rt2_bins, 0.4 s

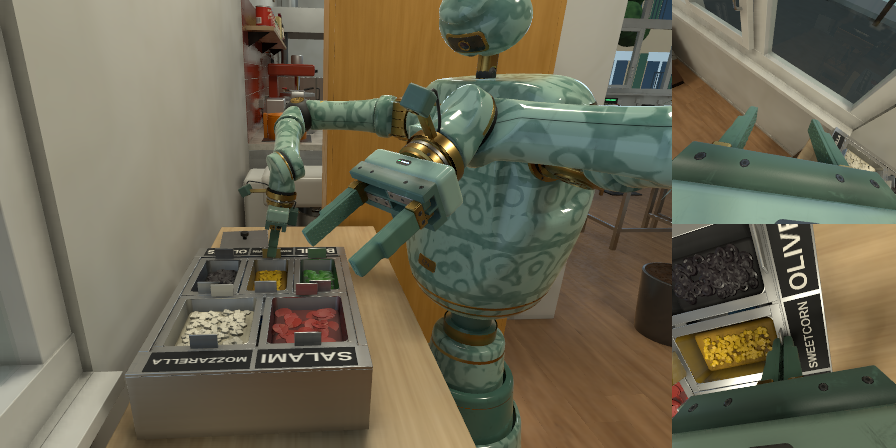R 433 -226 140, 16 -6 -98, -33 -94 0, 3. L 509 320 383, 85 17 -50, 20 -98 1, 72. Base. Camera 664 660 541, -38 -86 -34, -92 40 2

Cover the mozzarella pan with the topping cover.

0 128 128 127 127 128 128 221 128 128 128 128 128 128 89 128 128 128
